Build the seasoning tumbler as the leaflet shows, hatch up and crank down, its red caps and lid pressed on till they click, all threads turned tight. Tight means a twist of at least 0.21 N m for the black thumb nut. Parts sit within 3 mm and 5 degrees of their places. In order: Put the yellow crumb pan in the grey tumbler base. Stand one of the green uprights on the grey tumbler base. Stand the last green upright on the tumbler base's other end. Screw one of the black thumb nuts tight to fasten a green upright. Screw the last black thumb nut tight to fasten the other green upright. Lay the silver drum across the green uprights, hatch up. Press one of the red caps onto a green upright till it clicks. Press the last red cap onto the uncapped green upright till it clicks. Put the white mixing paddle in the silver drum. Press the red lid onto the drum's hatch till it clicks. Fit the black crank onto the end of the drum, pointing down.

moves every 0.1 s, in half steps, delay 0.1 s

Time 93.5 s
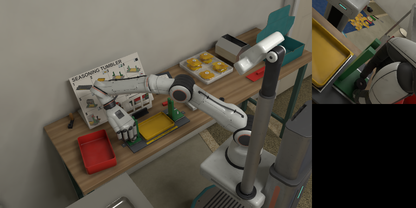C541 R446791528501600501570500429013t521542677i522592678m508562605r485557594l469556585e515707519

Rt500502499i499498499
Rt500506498i500494498m500500499r500501498l501500499
Rt500510497i501492497m500499495r500500496l501501496
Rt500509498r500500496
Ri501492498m500500495r500500496l501501496
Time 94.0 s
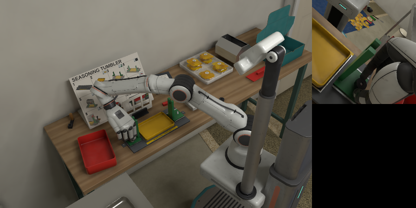C541 R446791528501600501570500429010t521544676i522590678m509561601r486557590l470557581e515707519

Rm500500495r500500496l501501497
Rr500500496l501501497
Rm500500496r500501496l500501497
Rm500500496r500501496l500500497
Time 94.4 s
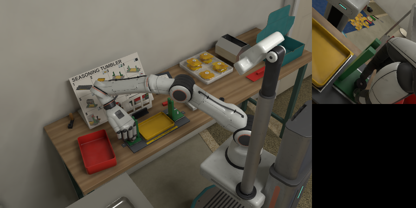C541 R446791528501600501570500429010t521544676i522590678m509561596r486557586l470558577e515707519

Rm500500496r500501496l500501497
Rm500500496r499501496l500501497
hold
Rm500501497r499502498l500501498
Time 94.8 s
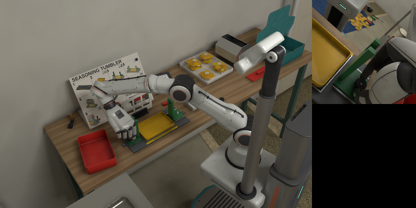C541 R446791528501600501570500429010t521544676i522590678m509561592r486558582l469559574e515707519

hold
Rm500502498r500502499
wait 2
Rt501511497i502489497m500500501r500500501l500500501
Rt500499500i500501500m500499503r500499502l500499502
Rt499495500i500505500m500499504r500499503l500499503
Rt494496500i505504500m500499504r500499503l501499503
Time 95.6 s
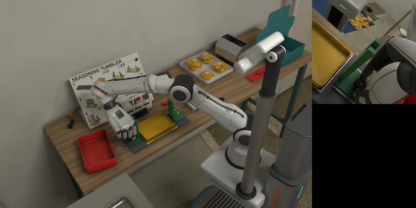C541 R446791528501600501570500429012t521543676i522591678m509563591r486560582l469559574e515707519

Rt487500500i513500500m500500504r500499503
Rt482506500i517494500r500500503l501500502
Rt485509500i515491500m500500502
Rt493510500i506491500m500500502r500500502l500500502
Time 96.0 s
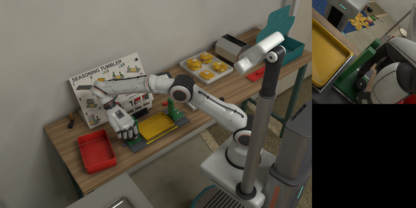C541 R446791528501600501570500429011t505544676i537590678m509563595r486559585l469559577e515707519

Rt504512499i498489498
Rt510514498i493487496m500500502r500499502
Rt512508499i494490497
Rl501500501
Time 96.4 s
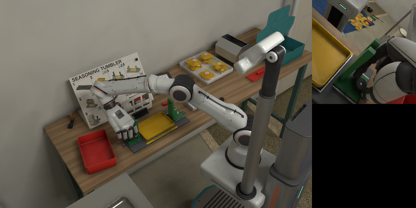C541 R446791528501600501570500429000t504553676i539583678m509562597r486558588l469558579e515707519

Rt512507499i495491497
Rt512507498i493492496m500500501
Rt514508498i492492496
Rt515509497i492491496
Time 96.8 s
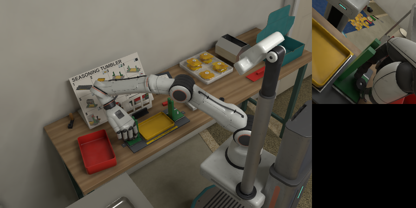C541 R446791528501600501570500429002t506550676i536585678m509562598r486558588l469558579e515707518

Rt514510496i493490496r500500501
Rt512512496i493489496
Rt511513496i495488496
Rt504499500i496501500
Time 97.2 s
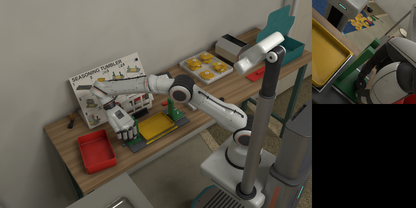C541 R446791528501600500570500429009t517546676i526589678m509562599r486558589l469558580e515707518

Rt502496500i499504500
Rt500495500i499506500
Rt497496500i502504500
Rt490499500i509501500
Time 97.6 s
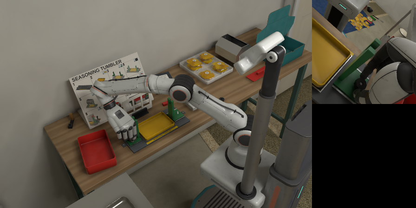C541 R446791529501600501570500429014t521542677i522593678m509562599r486558589l469558580e515707519

Rt484505500i516495500
Rt483509500i517491500
Rt490510500i510491500
Rt500511499i501490499
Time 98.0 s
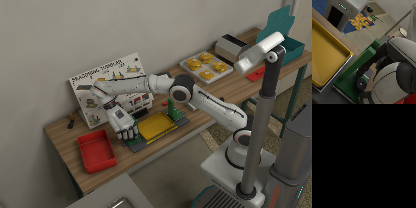C541 R446791529501600501570500429008t503546677i540588678m509562599r486558589l469558580e515707519

Rt508513498i494488497
Rt510513498i493487496
Rt510507499i495492497
Rt511506499i495493497
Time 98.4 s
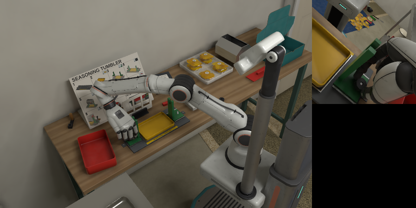C541 R446791529501600501570500429000t504554676i538581677m509562599r486558589l469558580e515707519

Rt512506499i494493497
Rt512507498i493493497
Rt514508497i493492496
Rt515508497i493491496
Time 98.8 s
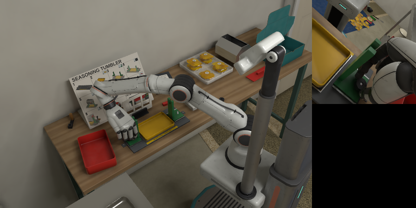C541 R446791529501600501570500429002t507550676i534585678m509562599r486558589l469558580e515707519

Rt515509496i493491496
Rt515511497i494490497
Ri496489497
Rt508497500i496504500
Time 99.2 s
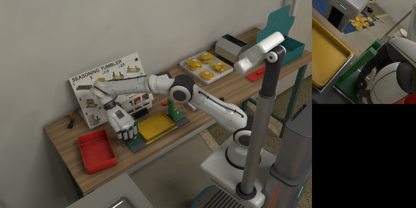C541 R446791528501600501571500429008t514546676i524588678m509562599r486558589l469558580e515707518

Rt507494500i498506500
Rt503494500i500506500
Rt494497500i506503500
Rt485503500i513498500
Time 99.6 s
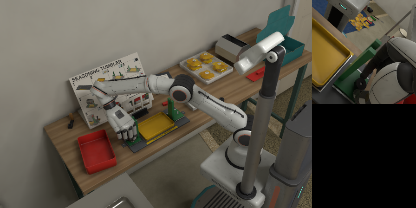C541 R446791528501600501570500429017t521540676i523594678m509562599r486558589l469558580e515707519

Rt482508500i517493500
Rt486510500i513491500
Rt496510500i505490499
Rt506512500i497488498
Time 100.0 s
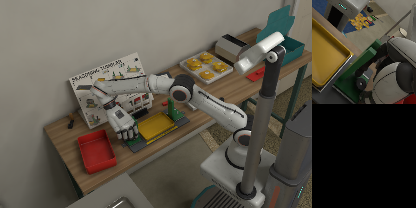C541 R446791528501600501570500429005t501548676i541587678m509562599r486558589l469558580e515707519

Rt510513499i493487497
Rt511507500i494491498
Rt511506499i495493497
Rt512506499i495493497
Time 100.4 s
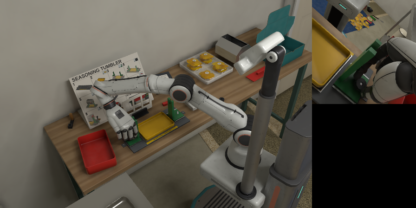C541 R446791528501600501570500429000t505553677i538582678m509562599r486558589l469558580e515707519

Rt512507497i494493496
Rt514507497i493493496
Rt515508497i492492496
Rt515509497i492491497
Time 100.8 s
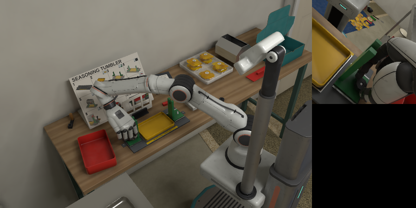C541 R446791528501600501570500429002t508550676i534585677m509562599r486558589l469558580e515707519

Rt516510497i493490497
Ri495490497
Rt511511497
Rt509504499i498496498
